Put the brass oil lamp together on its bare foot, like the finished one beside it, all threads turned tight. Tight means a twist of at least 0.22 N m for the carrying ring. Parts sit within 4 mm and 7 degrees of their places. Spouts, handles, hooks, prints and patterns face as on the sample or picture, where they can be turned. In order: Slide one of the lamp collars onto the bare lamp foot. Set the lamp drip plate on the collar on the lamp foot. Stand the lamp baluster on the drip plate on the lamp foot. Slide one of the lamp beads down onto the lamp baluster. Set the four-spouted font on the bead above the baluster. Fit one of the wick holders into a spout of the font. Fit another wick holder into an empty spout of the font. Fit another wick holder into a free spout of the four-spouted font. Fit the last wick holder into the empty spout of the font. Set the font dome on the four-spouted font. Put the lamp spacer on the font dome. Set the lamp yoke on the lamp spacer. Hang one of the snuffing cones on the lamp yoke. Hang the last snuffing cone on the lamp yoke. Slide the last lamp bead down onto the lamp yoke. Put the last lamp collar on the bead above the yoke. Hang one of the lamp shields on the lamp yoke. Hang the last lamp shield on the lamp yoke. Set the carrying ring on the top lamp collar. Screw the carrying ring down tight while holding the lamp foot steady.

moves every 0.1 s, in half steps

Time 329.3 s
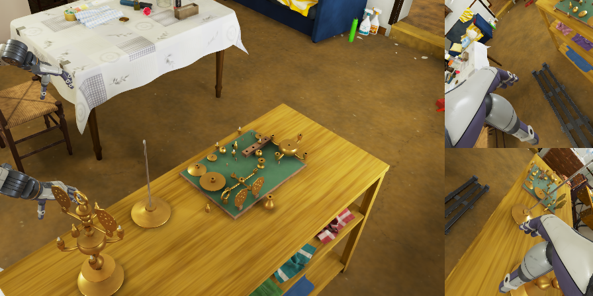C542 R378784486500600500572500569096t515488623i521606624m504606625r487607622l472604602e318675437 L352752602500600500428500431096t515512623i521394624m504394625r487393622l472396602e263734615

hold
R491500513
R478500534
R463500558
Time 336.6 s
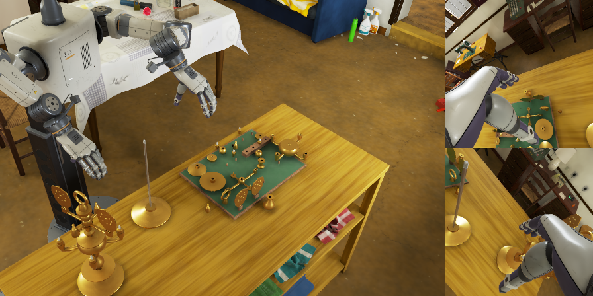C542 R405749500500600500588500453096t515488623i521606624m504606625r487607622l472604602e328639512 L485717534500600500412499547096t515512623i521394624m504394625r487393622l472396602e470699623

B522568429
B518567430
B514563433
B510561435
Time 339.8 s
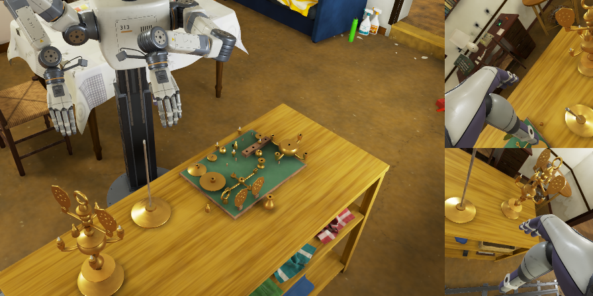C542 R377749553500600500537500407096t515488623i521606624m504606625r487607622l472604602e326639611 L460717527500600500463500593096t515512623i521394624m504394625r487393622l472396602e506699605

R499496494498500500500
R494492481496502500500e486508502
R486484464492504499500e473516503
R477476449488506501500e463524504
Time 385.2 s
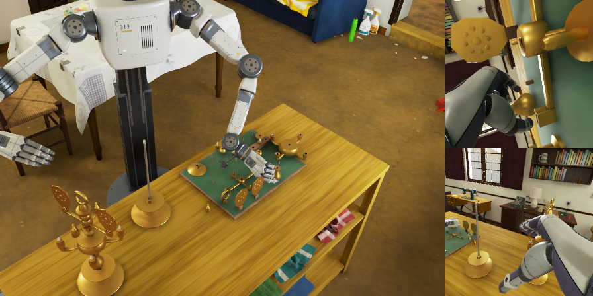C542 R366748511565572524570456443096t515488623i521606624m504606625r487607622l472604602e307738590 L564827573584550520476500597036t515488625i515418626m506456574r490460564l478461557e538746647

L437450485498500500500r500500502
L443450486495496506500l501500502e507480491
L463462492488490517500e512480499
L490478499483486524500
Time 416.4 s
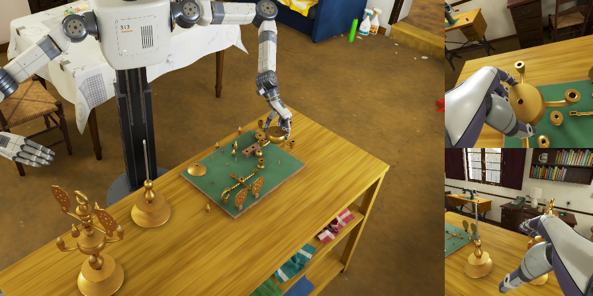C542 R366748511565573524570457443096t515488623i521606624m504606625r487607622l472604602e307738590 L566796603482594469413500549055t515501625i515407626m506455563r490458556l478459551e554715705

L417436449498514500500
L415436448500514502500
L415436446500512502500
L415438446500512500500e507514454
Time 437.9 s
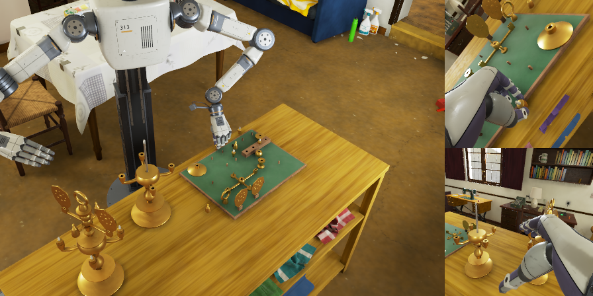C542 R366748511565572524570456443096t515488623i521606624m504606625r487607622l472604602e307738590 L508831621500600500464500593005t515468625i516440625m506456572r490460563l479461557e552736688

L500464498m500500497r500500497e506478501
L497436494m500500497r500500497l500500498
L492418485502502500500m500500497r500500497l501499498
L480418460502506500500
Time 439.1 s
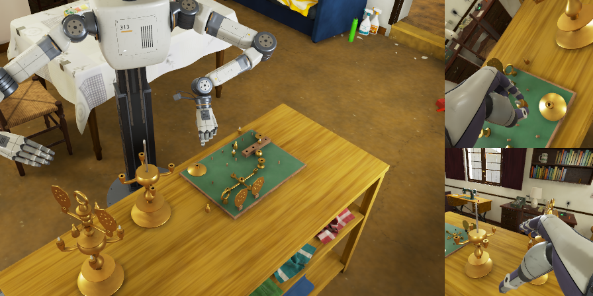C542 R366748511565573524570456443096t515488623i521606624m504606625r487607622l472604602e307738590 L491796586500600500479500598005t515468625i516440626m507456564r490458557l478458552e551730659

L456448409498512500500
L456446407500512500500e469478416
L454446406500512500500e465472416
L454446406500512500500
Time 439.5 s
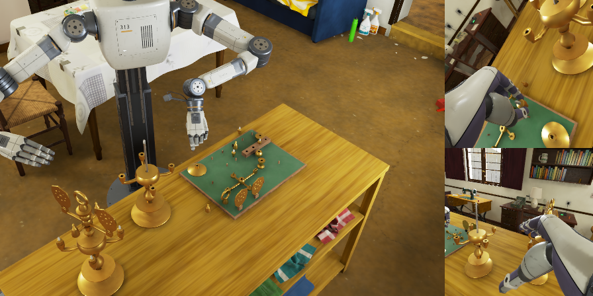C542 R366748511565573524570456443096t515488623i521606624m504606625r487607622l472604602e307738590 L482786567500600500487500599005t515468625i516440626m507456564r490458557l478458552e544726642

L454448408498512500500
L456446407498512500500
L454448406498512500500
L454450404500512500500
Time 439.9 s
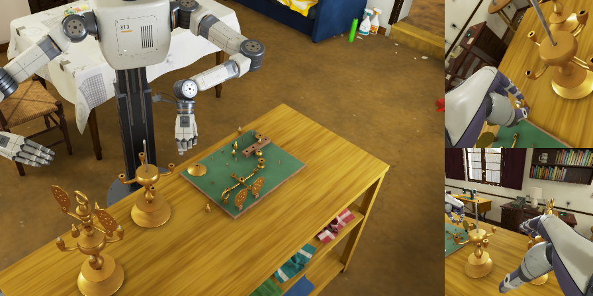C542 R366748511565573524570456443096t515488623i521606624m504606625r487607622l472604602e307738590 L473775548500600500496500600005t515468625i516440626m507456564r490458557l478458552e535721627

L452458404500512500500e437474433
L453462400500514502500e431474434
L453468400498514500500e424480437
L451476398498512500500e416486440
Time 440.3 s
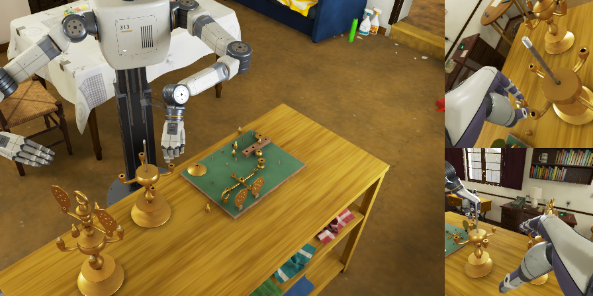C542 R366748511565573524570456443096t515488623i521606624m504606625r487607622l472604602e307738590 L463768528500600501505499600005t515468625i516440626m507456564r490458557l478458552e521716614

L451484400498512500500
L452498404498512500500
L459512415498512500500
L472530443
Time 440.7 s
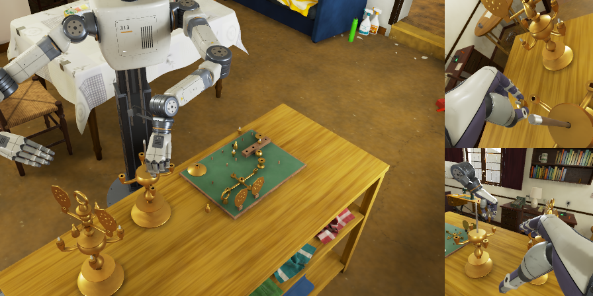C542 R366748511565573524570456443096t515488623i521606624m504606625r487607622l472604602e307738590 L454766509500600501514499599005t515468625i516440626m507456564r490458557l478458552e502716604

L489536473
L501528494498500500500
hold
hold
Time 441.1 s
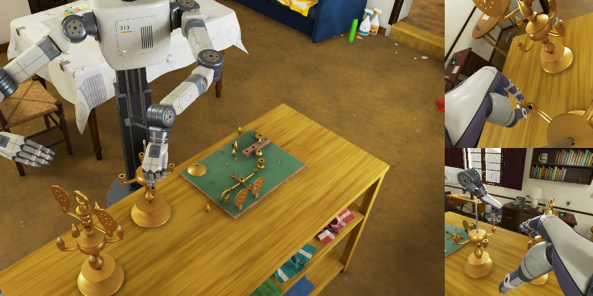C542 R366748511565573524570456443096t515488623i521606624m504606625r487607622l472604602e307738590 L452771506500600500515500599005t515468625i516440626m507456564r490458557l478458552e497719602

hold
hold
hold
L500506500500500502500
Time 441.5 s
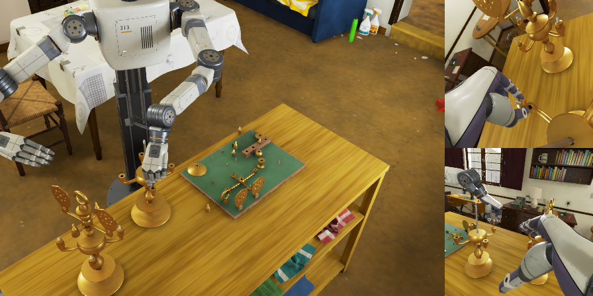C542 R366748511565572524570456443096t515488623i521606624m504606625r487607622l472604602e307738590 L452771506500600500515500599005t515468625i516440626m507456564r490458557l478458552e497719602

L500510502500500504500
L500516502
L500516500
L498518500
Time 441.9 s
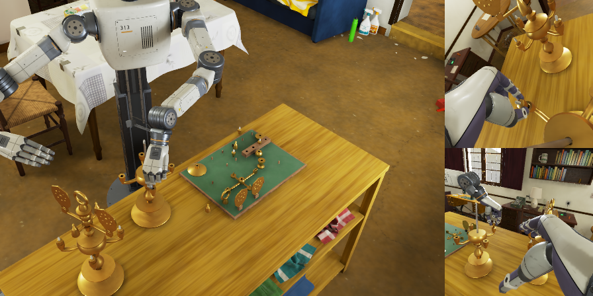C542 R366748511565572524570456443096t515488623i521606624m504606625r487607622l472604602e307738590 L452774506498600500515501599005t515468625i516440626m507456564r490458557l478458552e497721603

L498516500
L500518500
L500516500500502500500
L496512500500506500500
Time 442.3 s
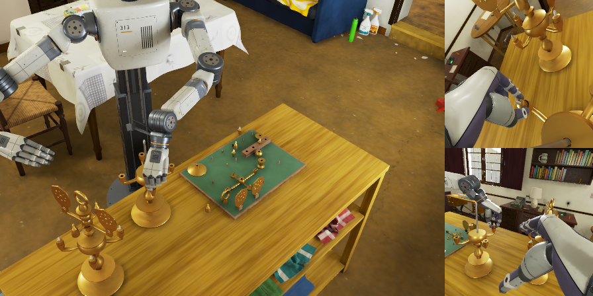C542 R366748511565572524570456443096t515488623i521606624m504606625r487607622l472604602e307738590 L452777506498600500515501599005t515468625i516440626m507456564r490458557l478458552e497723603

L492504497500510500500
L490500497500512500500
L490500497500512500500
L496500500500506500500
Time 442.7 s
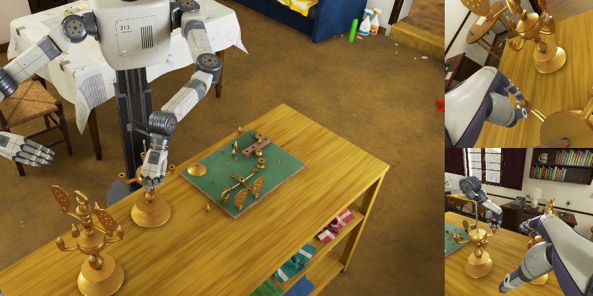C542 R366748511565572524570456443096t515488623i521606624m504606625r487607622l472604602e307738590 L450778506498600500523501597005t515468625i516440626m507456564r490458557l478458552e495723603

L502500500500498500500
hold
hold
hold
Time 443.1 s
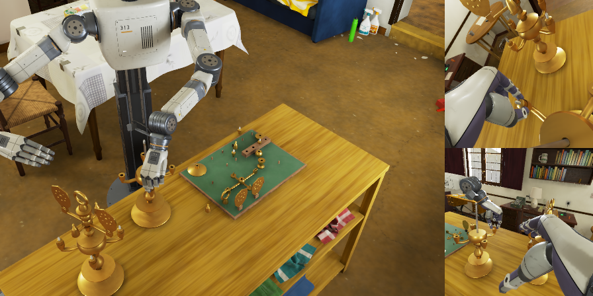C542 R366748511565572524570456443096t515488623i521606624m504606625r487607622l472604602e307738590 L451778506498600500522501598005t515468625i516440626m507456564r490458557l478458552e495723603

hold
Lt501496499i501504499
Lt500499500i500500501
L500498500t500502500i500498500
Lt500504500i499496499
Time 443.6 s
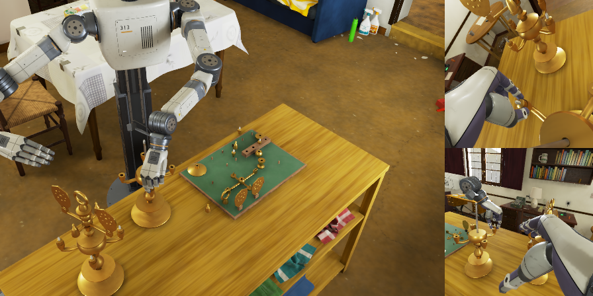C542 R366748511565572524570456443096t515488623i521606624m504606625r487607622l472604602e307738590 L451778506498600500522501598007t515469625i516438627m507456564r490458557l478458552e495723603

L500500500t500508500i499492499m500500502r500500502l500500502
Lt500506500i499493499m500500504r501502503l500502504
Lt500502500i500497500r500501506l500501503
Lm500502505l501502503
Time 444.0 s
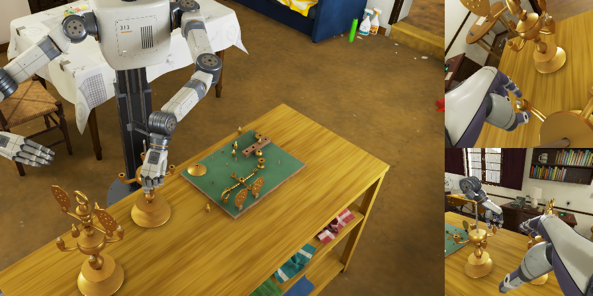C542 R366748511565572524570456443096t515488623i521606624m504606625r487607622l472604602e307738590 L451778506498600500522501598016t515475625i515431626m507456568r490460562l478460556e495723603

L500496500m500502504r500500504l501501503
L500476500m500501504l501501503e504482498
L504452504r500500502e514468498
L516436520500494500500l500500501
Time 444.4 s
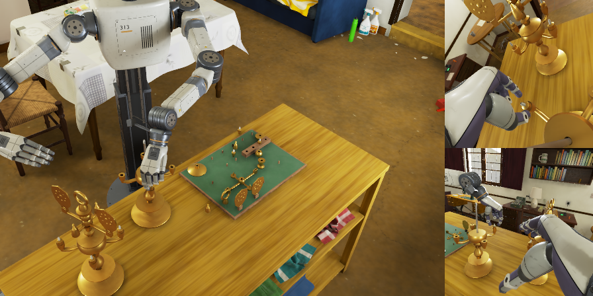C542 R366748511565572524570456443096t515488623i521606624m504606625r487607622l472604602e307738590 L451772506498600500522501598015t515475625i515431626m507458572r490460566l479461559e496720602

L532442542500486500500m499499501l500500501
L551470566500478500500
L565504584502474500500m500499501
L572526593502472500500m500499501
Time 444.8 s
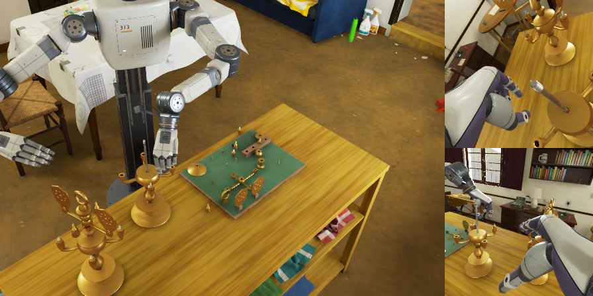C542 R366748511565572524570456443096t515488623i521606624m504606625r487607622l472604602e307738590 L461767520499600499506501600015t515475625i515431626m506457573r490460566l478461559e513717609

L572530594502470500500e588508558
L568528592502470500500e580508561
L568528592502470500500e572510562
L568530592502472500500e567514566
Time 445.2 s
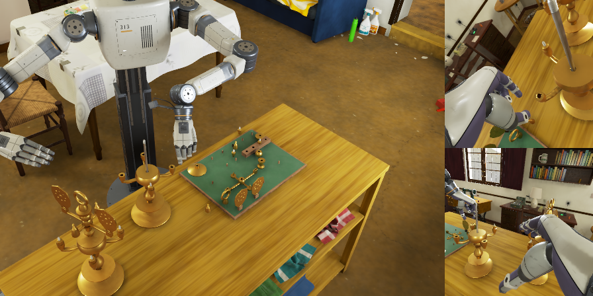C542 R366748511565572524570456443096t515488623i521606624m504606625r487607622l472604602e307738590 L475773538498600499486501599015t515475625i515431626m506457574r490460566l478461559e530719621

L568532592502472500500e561514567
L570536592502470498500e555516568
L569540590502470498500e551514570
L567544590502472500500
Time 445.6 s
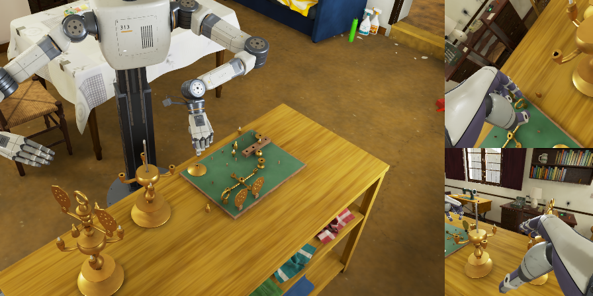C542 R366748511565572524570456443096t515488623i521606624m504606625r487607622l472604602e307738590 L489780556499600499466501594015t515475625i515431626m506457574r490460566l478461559e541722635

L565548588502472500500
L565552588502472500500
L565554584502472498500
L563556583502474498500e528516576
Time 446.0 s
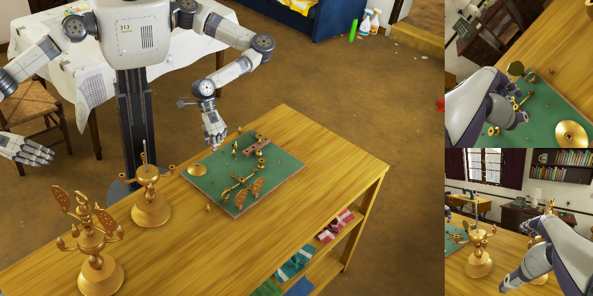C542 R366748511565572524570456443096t515488623i521606624m504606625r487607622l472604602e307738590 L502790574499600499449500586015t515475625i515431626m506457574r490460566l478461559e549726651

L561556583502474500500e524508573
L563558583500474500500
L563556581500474500500
L563556583502474498500
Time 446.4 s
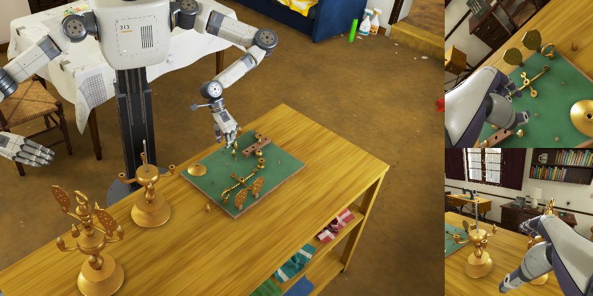C542 R366748511565572524570456443096t515488623i521606624m504606625r487607622l472604602e307738590 L514801591499600499434500575015t515475625i515431626m506457574r490460566l478461559e553728666

L561558583502472498500
L556564575500476500500
L547568564500480500500e503504545
L530562540500488500500
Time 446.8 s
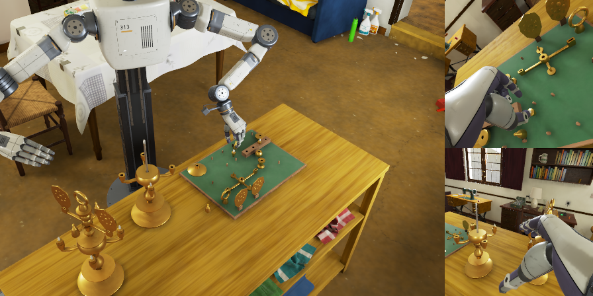C542 R366748511565572524570456443096t515488623i521606624m504606625r487607622l472604602e307738590 L525814605500600500423500564015t515475625i515431626m506457574r490460566l478461559e554730679

L514550518500494500500
L504528504500498500500
hold
hold
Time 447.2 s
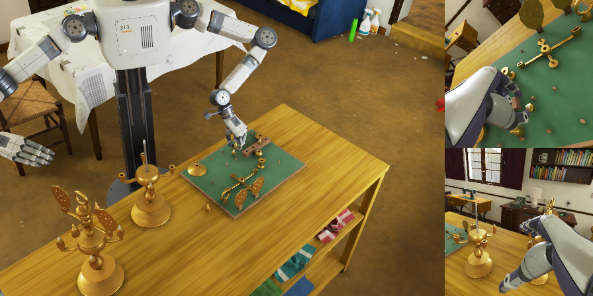C542 R366748511565572524570456443096t515488623i521606624m504606625r487607622l472604602e307738590 L526819606500600500422500563015t515475625i515431626m506457574r490460566l478461559e554731679

hold
hold
L500514500t500501500i500499500
L500528500
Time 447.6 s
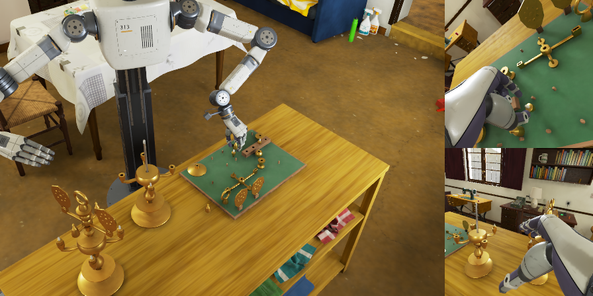C542 R366748511565572524570456443096t515488623i521606624m504606625r487607622l472604602e307738590 L526820606500600500422500563016t515475625i515431626m506456574r490460566l478461559e553732679

L500536502
L500534502
L500530500
L500524500
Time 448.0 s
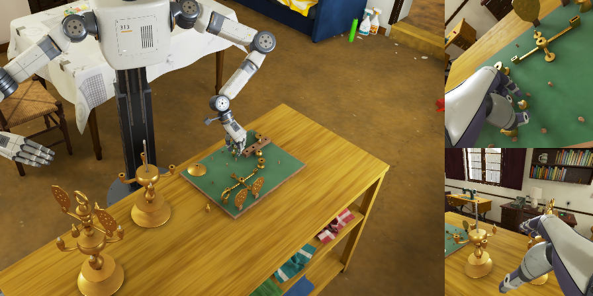C542 R366748511565572524570456443096t515488623i521606624m504606625r487607622l472604602e307738590 L526827607500600500422500563017t515475625i515430626m506456574r490460566l478461559e552735678

L500514500
hold
hold
hold
Lt500493500i500507500
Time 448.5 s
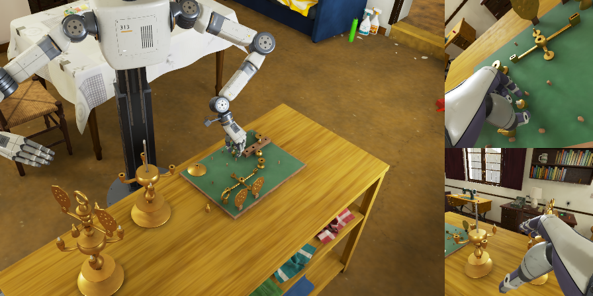C542 R366748511565572524570456443096t515488623i521606624m504606625r487607622l472604602e307738590 L526828607500600500422500563017t515475625i515431626m506456574r490460566l478461559e552736677

L500500500
Lt500494500i500507500
Lt500494500i501507500
Lt500495500i501507500
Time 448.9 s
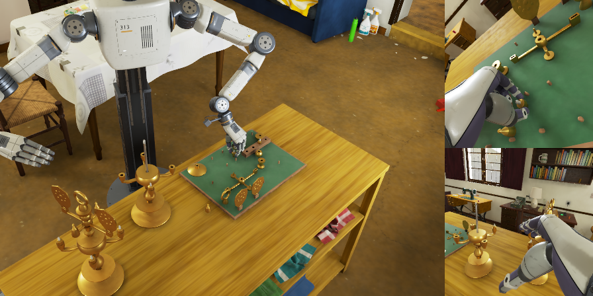C542 R366748511565572524570456443096t515488623i521606624m504606625r487607622l472604602e307738590 L526828606500600500422500563005t515468625i516439627m506456574r490460566l478461559e552736677

Lt500497499i500504499
Lt501493497i501508497m500500498r500500498l500500499
Lt501492497i501509497m500500497r500500497l501500497
L500492500t501490497i502510497m500500497r500500497
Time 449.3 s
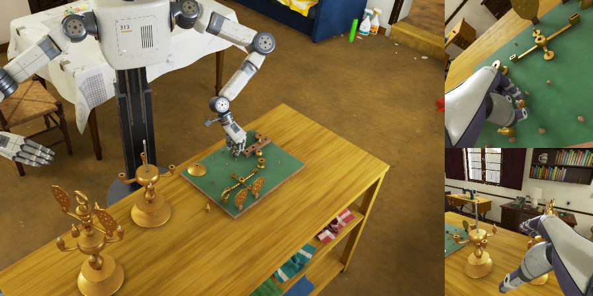C542 R366748511565572524570456443096t515488623i521606624m504606625r487607622l472604602e307738590 L526828607500600500422500563005t515468624i516440626m506456572r490460564l479461557e552736677

L500474500m500500497r500500497l501499497
L496448498i501509497m500500497r500500497e509474505
L489424495500502500500m500500497r500500497l500500498e511466507
L465418486500510500500m500500497r500500497l500500498e509470495
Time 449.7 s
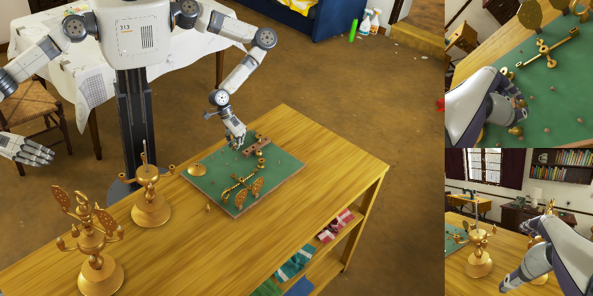C542 R366748511565572524570456443096t515488623i521606624m504606625r487607622l472604602e307738590 L524817606500600500423500563005t515468624i516440626m506456568r490460560l479460555e553732678

L434430475500518500500
L409446464502524500500m500500497r500499498l500499498
L398456457502526500500
L396460454500526500500e481518421
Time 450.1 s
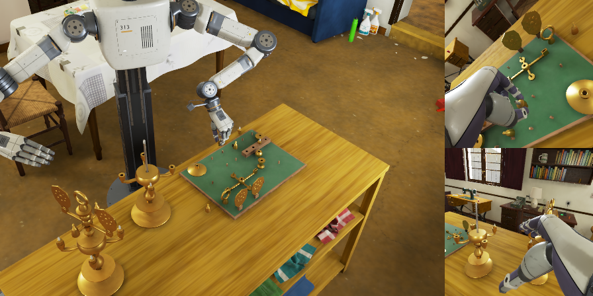C542 R366748511565573524570456443096t515488623i521606624m504606625r487607622l472604602e307738590 L507806599500600500434500575005t515468624i516440626m506456565r490459558l478459552e553732670

L394462456500528500500r500498499l500499500e475514415
L396462458500528500500e471512414
L396462458500528500500e465512416
L396460458500526500500e459510413
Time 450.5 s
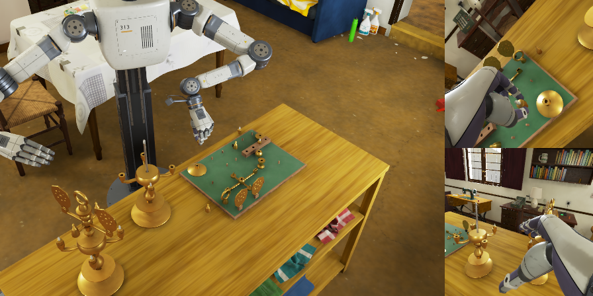C542 R366748511565573524570456443096t515488623i521606624m504606625r487607622l472604602e307738590 L486798590500600500449500586005t515468624i516440626m506456565r490457557l478459552e547735653

L398460457500526500500e455504413
L396460456500526502500e451500414
L396460458500528502500e443496415
L396460458500528500500e441496419
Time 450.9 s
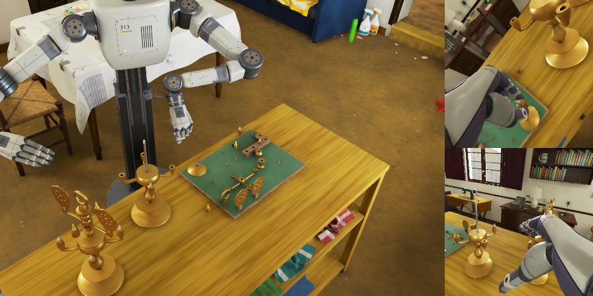C542 R366748511565573524570456443096t515488623i521606624m504606625r487607622l472604602e307738590 L465790581500600500466500594005t515468624i516440626m506456565r490457557l478459552e537735636

L398460459500528500500e436492423
L398460457500526500500e434488426
L398460455498526502500e433484432
L401458447498528502500e431476436
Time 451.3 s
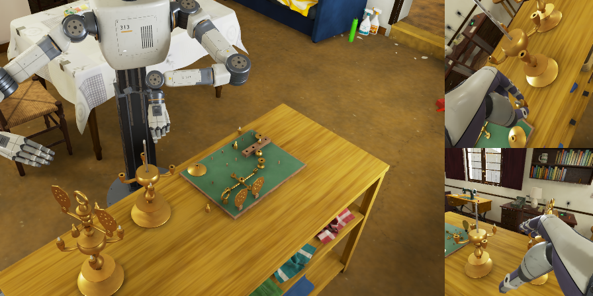C542 R366748511565573524570456443096t515488623i521606624m504606625r487607622l472604602e307738590 L445782572500600500484500599005t515468624i516440626m506456565r490457557l478459552e524733620

L410460438500528500500
L422460425500528500500
L435460412500528502500
L452462402500526502500
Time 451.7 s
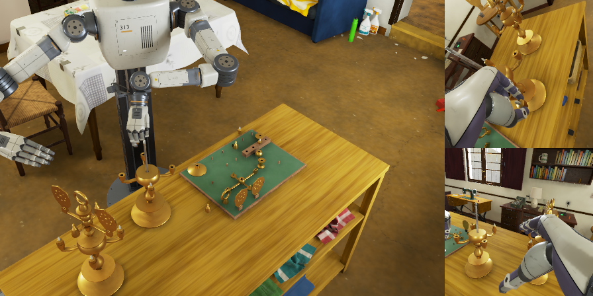C542 R366748511565573524570456443096t515488623i521606624m504606625r487607622l472604602e307738590 L430774557500600501504499600005t515468624i516440626m506456565r490457557l478459552e511728610

L467464394498524502500
L478466389498522500500e457468473
L486468388498522500500e454468475
L488474388498520502500e450472476
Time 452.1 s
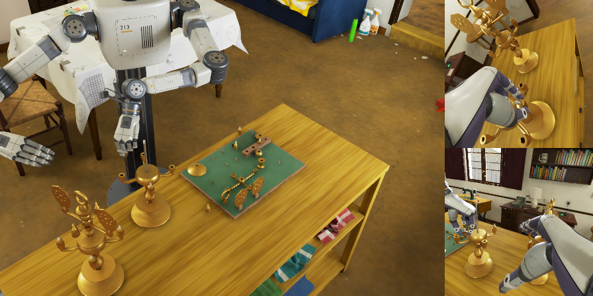C542 R366748511565573524570456443096t515488623i521606624m504606625r487607622l472604602e307738590 L425768535500600501520499598005t515468624i516440626m506456565r490457557l478459552e502721604

L490488392498518502500e440486477
L493506415498514500500
L498526449498508500500
L502532482
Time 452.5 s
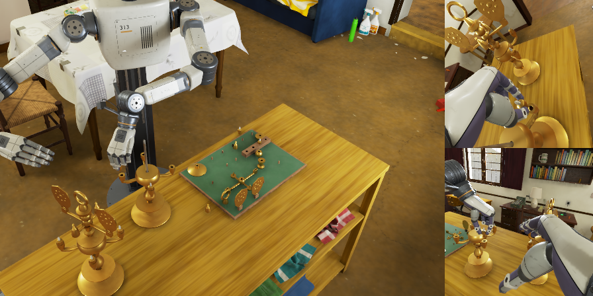C542 R366748511565572524570456443096t515488623i521606624m504606625r487607622l472604602e307738590 L423770521500600500528500596005t515468624i516440626m506456565r490457557l478459552e492720601

L504520496
hold
hold
hold
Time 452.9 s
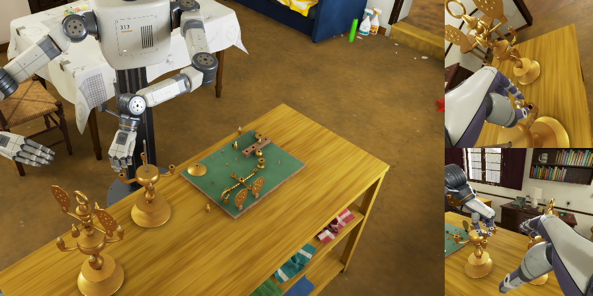C542 R366748511565573524570456443096t515488623i521606624m504606625r487607622l472604602e307738590 L424771521500600500528500596005t515468624i516440626m506456565r490457557l478459552e491722601

hold
hold
L500504500
L500510502500500502500
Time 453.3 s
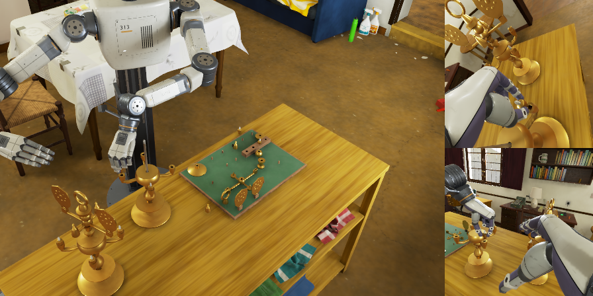C542 R366748511565572524570456443096t515488623i521606624m504606625r487607622l472604602e307738590 L424772521500600500527500596005t515468624i516440626m506456565r490457557l478459552e491722601

L500516502
L502518502
L502518500
L500518500
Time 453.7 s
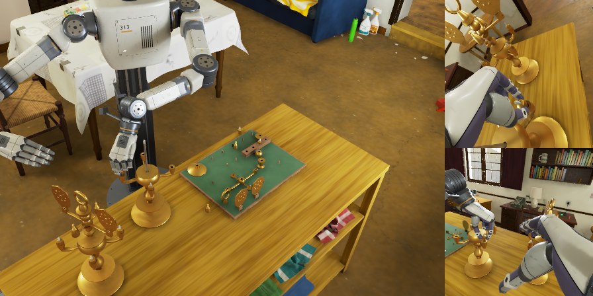C542 R366748511565572524570456443096t515488623i521606624m504606625r487607622l472604602e307738590 L424775521499600500528501596005t515468624i516440626m506456565r490457557l478459552e492724602

L500518500
L500516500
L500510500
hold
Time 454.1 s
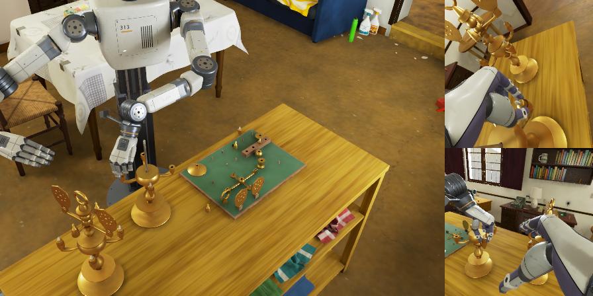C542 R366748511565572524570456443096t515488623i521606624m504606625r487607622l472604602e307738590 L424778521499600499528501596005t515468624i516440626m506456565r490457557l478459552e491726602

hold
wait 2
Lt501495499i501505499
L500498500t501500500i500501500
Lt500502500i500498500
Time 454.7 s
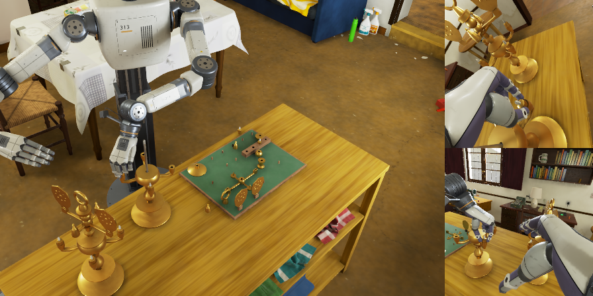C542 R366748511565572524570456443096t515488623i521606624m504606625r487607622l472604602e307738590 L424778521499600500528501596006t516469625i516439626m506456565r490457557l478459552e491726602

Lt500504500i500496500
Lt499507499i499491499m500500502r500500502l500500502
Lt500505500i499493500m500499504r500502504l501502503
Lt500502500m500500504r500500504l500501502
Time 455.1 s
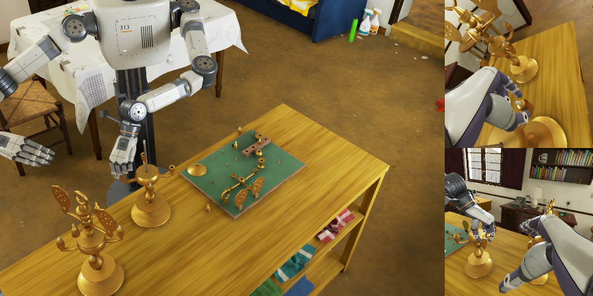C542 R366748511565572524570456443096t515488623i521606624m504606625r487607622l472604602e307738590 L424778521499600500528501596017t515475624i515431626m506456568r490459560l478460555e491726602

Li500500499m500500504r500502506l501502503
L500488500i500501499m500500502l501502503
L500466500m500500502l501501503
L501444510m500500502
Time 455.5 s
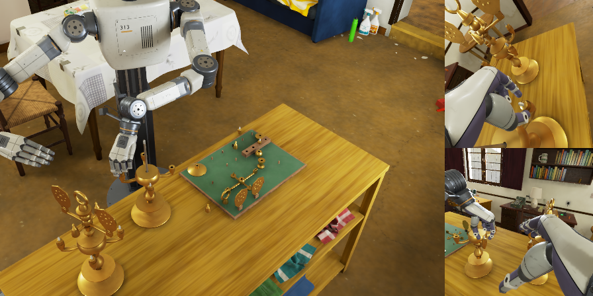C542 R366748511565572524570456443096t515488623i521606624m504606625r487607622l472604602e307738590 L424773521499600499528501596016t515475624i515432625m506456571r490460565l479462558e492725602

L500434532500496500500m500500502r500500501e528466501
L501452561500488500500m500500502l500500501e542472507
L500484589500482500500m500500502
L502514605502480500500
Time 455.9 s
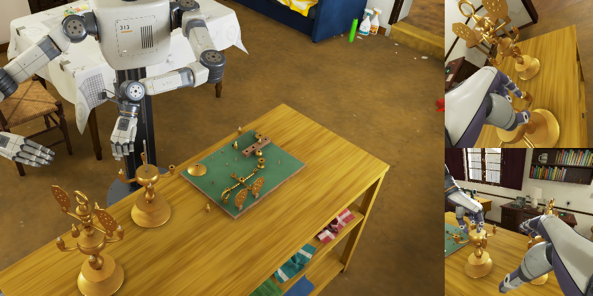C542 R366748511565572524570456443096t515488623i521606624m504606625r487607622l472604602e307738590 L424766534499600499519501598016t515475624i515432625m507456573r490460566l479461559e499720603

L502524611502480500500m500500502
L504528613502478500500
L506530611502478500500e528524517
L516530610502476500500e526520517
